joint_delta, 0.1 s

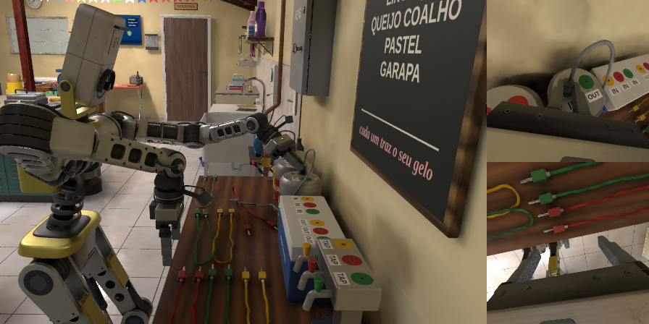R joints -30 121 24 126 108 -67 47, 341 -290 103, 1 0 -100, 0 -100 0, 110. L joints 79 18 -60 64 61 -55 8, 698 50 203, 69 -44 -58, -53 -85 1, 17. Torso joints 411. Base. Camera 489 -1088 553, 2 96 -28, 100 -1 2

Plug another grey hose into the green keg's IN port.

R493506505490507500494500 L482492487481497502497483 T498 B500500500
